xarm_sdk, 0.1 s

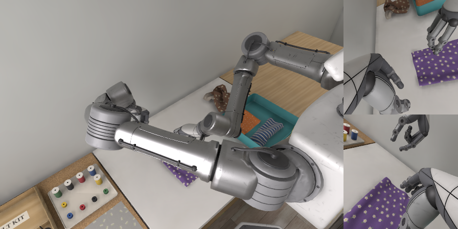R 511 110 906, 3 10 -99, 98 18 5, 104, tips 9 -10 133, 25 113 135, 7 112 136, -11 112 131. L 673 229 957, -20 28 -94, -32 88 34, 14, tips 15 -29 134, 16 -72 136, 7 -47 80, -11 -44 71. Base. Camera -22 549 1783, 58 -41 -70, -62 -79 -5
right.set_servo_cartesian([511.3, 109.6, 905.8, 177.1, -5.2, 100.4])
right.set_gripper_position(850)
right.move_thumb(8.7, -10.2, 133.0)
right.move_index(24.9, 112.9, 134.7)
right.move_middle(6.6, 112.1, 135.5)
right.move_ring(-11.4, 111.6, 131.5)
left.set_servo_cartesian([672.6, 229.0, 956.6, 160.2, -5.1, -158.1])
left.set_gripper_position(113)
left.move_thumb(15.1, -29.4, 134.0)
left.move_index(16.5, -71.8, 135.7)
left.move_middle(6.8, -47.0, 79.8)
left.move_ring(-10.7, -43.7, 71.4)
base.move(0.0, 0.0, 0.0)

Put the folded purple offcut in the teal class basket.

right.set_servo_cartesian([512.4, 109.6, 904.9, 177.1, -5.1, 100.4])
right.set_gripper_position(764)
right.move_thumb(9.7, -2.2, 133.9)
right.move_index(24.9, 103.9, 135.7)
right.move_middle(6.6, 104.1, 135.5)
right.move_ring(-11.4, 102.5, 131.5)
left.set_gripper_position(111)
left.move_thumb(14.8, -28.6, 134.1)
left.move_index(16.4, -71.4, 135.7)
left.move_middle(6.7, -47.1, 80.0)
left.move_ring(-10.7, -43.7, 71.2)
